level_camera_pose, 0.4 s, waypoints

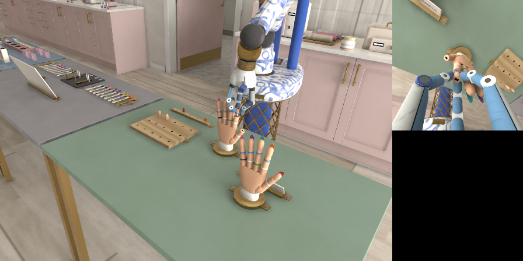R 155 429 935, -8 100 6, -77 -10 63, 10, tips 0 -16 146, 12 6 145, -9 5 145. Base. Camera 622, 1 49 87, 100 -2 0
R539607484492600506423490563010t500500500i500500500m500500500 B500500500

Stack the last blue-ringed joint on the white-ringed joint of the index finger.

R539608484492599506423490563000t501519489i487484490m504490496
